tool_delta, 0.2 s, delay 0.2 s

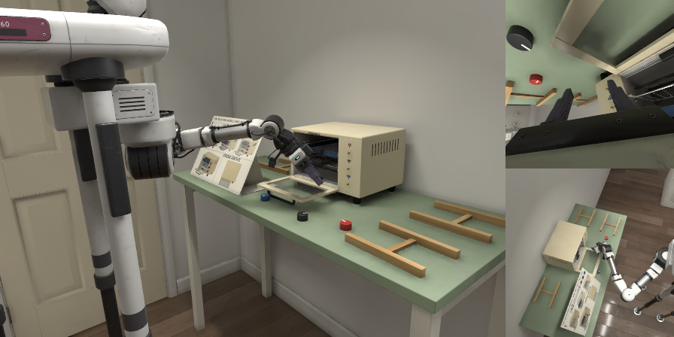R 199 324 1090, 64 77 -4, 7 -1 100, 64. Base. Camera 430, -1 25 97, 100 4 0

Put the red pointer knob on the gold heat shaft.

R494394545537516550500 B500500500
